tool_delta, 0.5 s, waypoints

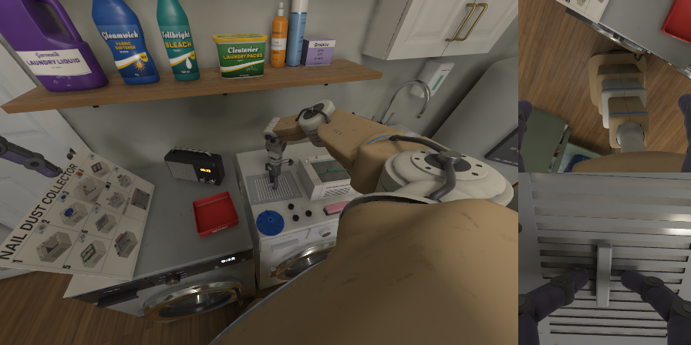R 67 627 564, -1 100 0, 19 1 -98, 28, tips 0 -23 145, 0 22 146. L -339 160 119, 0 100 0, 71 0 71, 126, tips 0 75 146, 0 -74 147. Base. Head -45 44. Camera 645, 0 70 72, 100 0 0

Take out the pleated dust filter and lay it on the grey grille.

R510501457500500500499t500500500i500501500 L500500500 B500500500
